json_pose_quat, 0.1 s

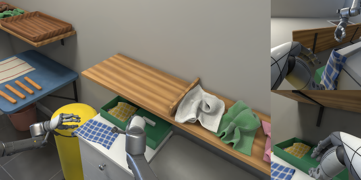R 688 -122 893, 15 50 -85, 91 26 31, 24, tips 15 31 134, 25 71 136, 7 71 135, -11 43 71. L 606 205 736, 81 -54 -23, -8 28 -96, 54, tips 13 -16 134, 26 -85 136, 7 -86 135, -11 -43 71. Base. Camera 162 -572 1637, 62 51 -60, 67 -74 7
{"right": {"position": [0.688, -0.122, 0.893], "rotation": [0.085, -0.552, -0.788, -0.259], "gripper": 0.024, "thumb": [0.015, 0.031, 0.134], "index": [0.025, 0.071, 0.136], "middle": [0.007, 0.071, 0.135], "ring": [-0.011, 0.043, 0.071]}, "left": {"position": [0.606, 0.205, 0.736], "rotation": [0.341, -0.301, 0.724, -0.518], "gripper": 0.054, "thumb": [0.013, -0.016, 0.134], "index": [0.026, -0.085, 0.136], "middle": [0.007, -0.086, 0.135], "ring": [-0.011, -0.043, 0.071]}, "base": [0.000, 0.000, 0.000]}

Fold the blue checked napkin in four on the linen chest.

{"right": {"position": [0.689, -0.121, 0.893], "rotation": [0.086, -0.552, -0.788, -0.259], "index": [0.025, 0.071, 0.135], "middle": [0.006, 0.071, 0.135], "ring": [-0.011, 0.043, 0.072]}, "left": {"position": [0.607, 0.203, 0.734], "rotation": [0.341, -0.302, 0.724, -0.518], "thumb": [0.013, -0.015, 0.134], "ring": [-0.011, -0.044, 0.071]}}
